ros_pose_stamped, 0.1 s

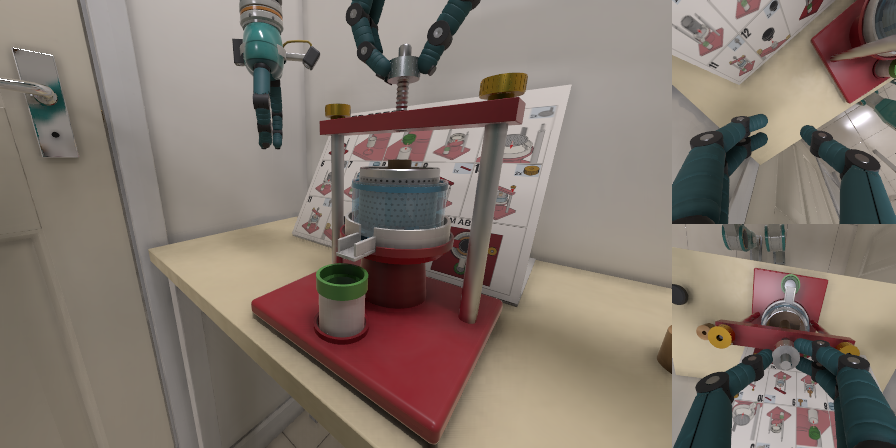R 434 153 262, 0 -1 -100, -6 100 -1, 21, tips 0 -19 145, 12 19 147, -12 19 146. L 465 385 202, -1 0 -100, -75 -66 1, 35, tips 0 27 146, 12 -26 147, -12 -26 147. Base. Head 34 15. Camera 170 53 175, 80 55 -26, 56 -83 0
right_pose: {position: {x: 0.4343, y: 0.1532, z: 0.2617}, orientation: {x: 0.031, y: -0.999, z: 0.004, w: 0.003}}
right_gripper: {position: 0.0212}
right_thumb: {thumb_x: 0.0000, thumb_y: -0.0194, thumb_z: 0.1452}
right_index: {index_x: 0.0115, index_y: 0.0187, index_z: 0.1465}
right_middle: {middle_x: -0.0115, middle_y: 0.0189, middle_z: 0.1463}
left_pose: {position: {x: 0.4646, y: 0.3848, z: 0.2015}, orientation: {x: 0.912, y: -0.410, z: -0.006, w: 0.003}}
left_gripper: {position: 0.0355}
left_thumb: {thumb_x: 0.0000, thumb_y: 0.0268, thumb_z: 0.1456}
left_index: {index_x: 0.0115, index_y: -0.0257, index_z: 0.1468}
left_middle: {middle_x: -0.0115, middle_y: -0.0258, middle_z: 0.1470}
base: {forward: 0.0000, left: 0.0000, turn_left: 0.000}
head: {pan: 0.600, tilt: 0.262}

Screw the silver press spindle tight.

right_pose: {position: {x: 0.4344, y: 0.1532, z: 0.2607}, orientation: {x: -0.224, y: -0.975, z: 0.005, w: -0.002}}
right_gripper: {position: 0.0065}
right_thumb: {thumb_x: 0.0000, thumb_y: -0.0080, thumb_z: 0.1404}
right_index: {index_x: 0.0115, index_y: 0.0087, index_z: 0.1432}
right_middle: {middle_x: -0.0115, middle_y: 0.0085, middle_z: 0.1422}
left_pose: {position: {x: 0.4648, y: 0.3848, z: 0.2013}, orientation: {x: 0.912, y: -0.410, z: -0.006, w: 0.003}}
left_gripper: {position: 0.0353}
left_thumb: {thumb_x: 0.0000, thumb_y: 0.0272, thumb_z: 0.1452}
left_middle: {middle_x: -0.0115, middle_y: -0.0266, middle_z: 0.1462}
head: {pan: 0.597, tilt: 0.261}
